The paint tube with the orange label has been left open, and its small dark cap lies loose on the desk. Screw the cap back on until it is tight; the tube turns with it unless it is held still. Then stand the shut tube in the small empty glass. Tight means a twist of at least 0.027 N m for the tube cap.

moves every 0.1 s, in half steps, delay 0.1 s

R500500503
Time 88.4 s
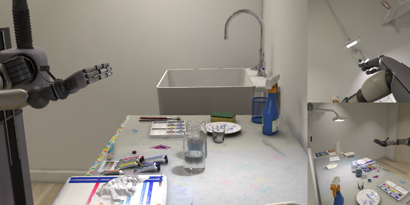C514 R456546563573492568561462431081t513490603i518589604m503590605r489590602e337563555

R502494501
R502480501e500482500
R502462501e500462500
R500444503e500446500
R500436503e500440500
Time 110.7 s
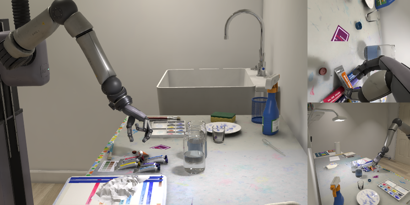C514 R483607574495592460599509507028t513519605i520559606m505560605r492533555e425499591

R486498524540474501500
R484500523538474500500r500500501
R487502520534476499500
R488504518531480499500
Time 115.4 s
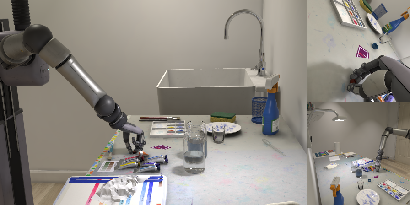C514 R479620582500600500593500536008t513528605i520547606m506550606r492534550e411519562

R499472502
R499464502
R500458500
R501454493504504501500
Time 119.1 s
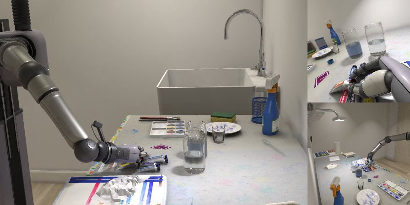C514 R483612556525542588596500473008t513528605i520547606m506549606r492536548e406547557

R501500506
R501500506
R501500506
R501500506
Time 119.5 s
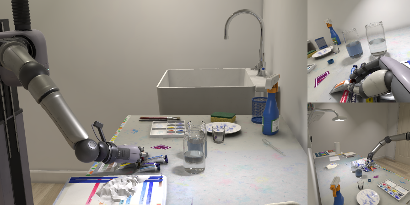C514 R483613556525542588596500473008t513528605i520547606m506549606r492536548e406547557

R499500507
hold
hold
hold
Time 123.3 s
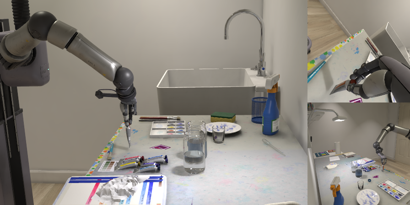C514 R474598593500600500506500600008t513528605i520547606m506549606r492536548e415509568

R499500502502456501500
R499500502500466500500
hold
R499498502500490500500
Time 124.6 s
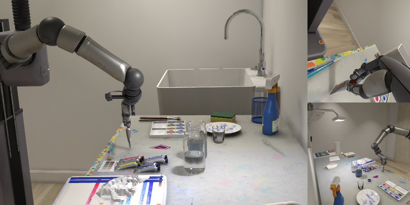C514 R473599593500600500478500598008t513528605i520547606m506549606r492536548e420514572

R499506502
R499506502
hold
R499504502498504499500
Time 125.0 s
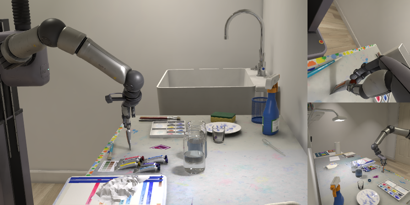C514 R474600593500600500478500598008t513528605i520547606m506549606r492536548e421515572

R500504503498528499500
R499504502500560500500
R499502502500592500500t502511497
R499502502500614500500
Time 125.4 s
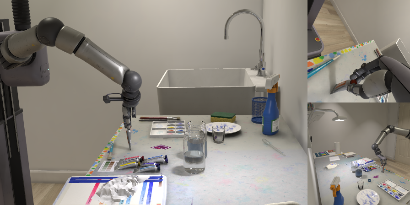C514 R474601593500600500491500600008t512527605i520546606m506549605r492536548e419514570

R499502502500626500500
R497502503502632501500
R497502503502634501500
R499502502500636500500
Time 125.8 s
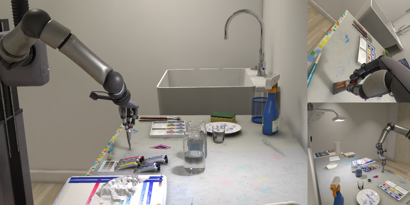C514 R474601593500600500555500584008t512527605i520546606m506549605r492536548e410507566

R497502500500634500500
R497504500500634500500e516466538
R497504500500634500500
R497504497499634502500e545484559
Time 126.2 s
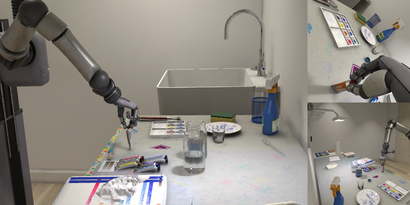C514 R474600594500600501597500523008t512527605i520546606m506549605r492536548e409499570

R496504499499634502500
R496504499499634502500
R496504502499634502500e561508572
R496502502499634502500
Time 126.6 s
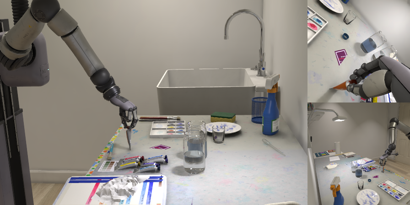C514 R474601593500600501591500458008t512527605i520546606m506549605r492536548e416496580

R497502503499634502500
R497504503499634502500
R496504505499634502500
R496504505500634500500
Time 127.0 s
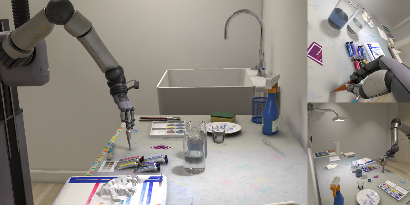C514 R475601593501600500528500404008t512527605i520546606m506549605r492536548e425500590

R496504505502634501500
R497504503502634501500
R497502503502634501500
R497502503502634501500
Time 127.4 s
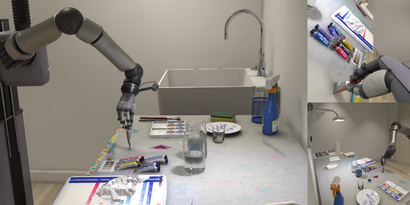C514 R474601593501600500455500411008t513527605i520546606m506549605r492536548e431509593

R497504503502634501500
R497504503502634501500
R497504503500634503500
R497504503499634502500e488550452
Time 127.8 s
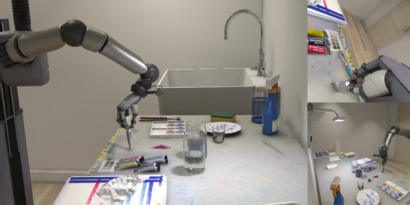C514 R474601593501600500406501467008t513527605i520546606m506549605r492536548e434519592

R497504500499634502500e472546429
R497504500500634500500e457542409
R496502499502634501500e444534401
R497502500502634501500e428526398
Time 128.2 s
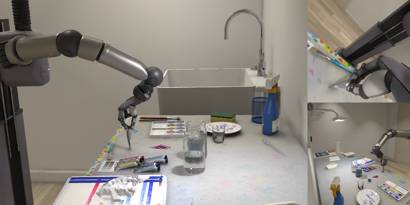C514 R474601593501600499408501540008t513527605i520546606m506548605r492536548e431526582

R497500500502634501500
R499500502500634500500e410502407
R499500502500636500500
R499500502501636498500
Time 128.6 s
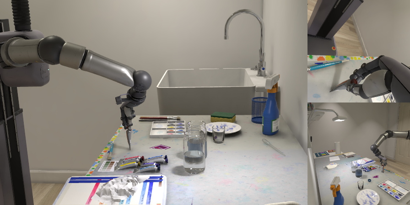C514 R474601593500600499461501592008t513527605i520546606m505548605r492536548e419528566

R499500502501636498500i500496498
R497500503503632500500
R499500504504622498500
R499500504504604498500
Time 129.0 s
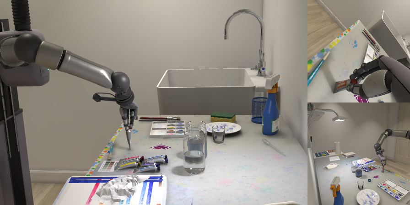C514 R474601593499600498535502594007t513527605i520546605m506548605r492536548e404525556

R499500504503570497500
hold
hold
hold
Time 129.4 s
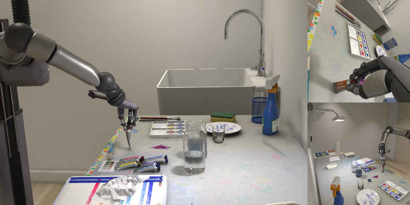C514 R474601593500600500574500568007t513527605i521546605m506549605r492536548e400517555

hold
hold
R500496503
R500494503500496500500
R500492503499470502500
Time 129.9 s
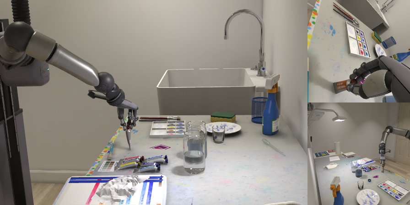C514 R474601593500600500575500567007t513527605i521546605m506549605r492536548e400516555

R500492500499438502500
R498494499500402500500
R498496499502380501500
R500496500503366500500
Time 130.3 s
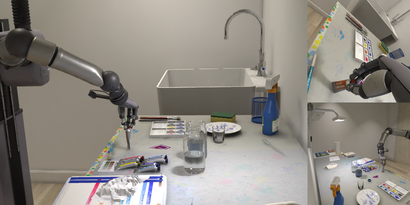C514 R474600593499600499553502585008t514527605i521546605m506549605r492536548e401523554

R502496504503362500500
R501496506503360500500
R499498504502360501500
R497498503502360501500
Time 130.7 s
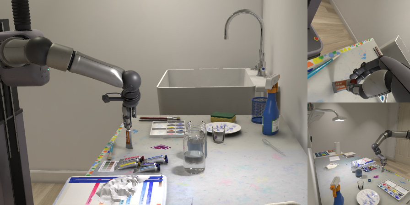C514 R474600593500600499479501598008t514527605i521546605m506549605r492536548e414529562

R499498502500360500500
R499496502500360500500
R500496503500360500500
R500496503499360502500
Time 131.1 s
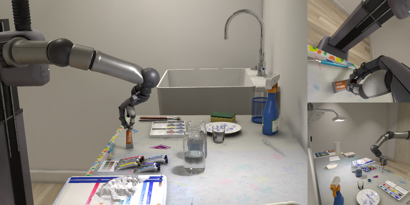C514 R474600593501600500415500553008t514527605i521546605m506549605r492536548e427531575

R500496503499360502500
R499496502497360500500
R499496502500360500500
R499498502500362500500
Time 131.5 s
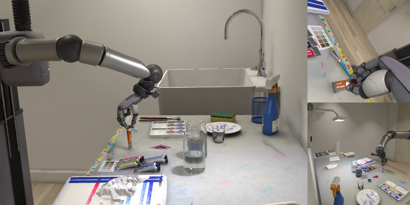C514 R474600593500600500403500476008t514527605i521546605m506549605r492536548e431529583

R499498504500362500500
R499498504500362500500
R497496503500360500500
R497496503500360500500
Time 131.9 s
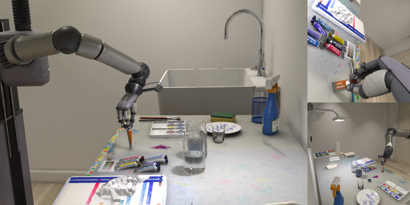C514 R474600593500600500441500419008t514527605i521546605m506549605r492536548e429521581

R496498505500360500500
R496498505500362500500
R496498505498362499500
R496498505498362499500
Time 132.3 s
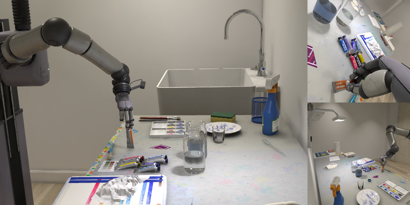C514 R474600593500600501526501404008t514527605i521546605m506549605r492536548e422514573

R496498505500360500500
R496498505500360500500
R497498503500360500500
R496500505500360500500
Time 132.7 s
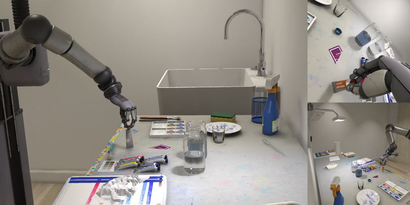C514 R474600593499600501587501451008t514527605i521546605m506549605r492536548e409512562

R496500505500362500500
R500498503501372496500i499497499
R506492499502384494500e571414610
R505490497501388496500e577448608
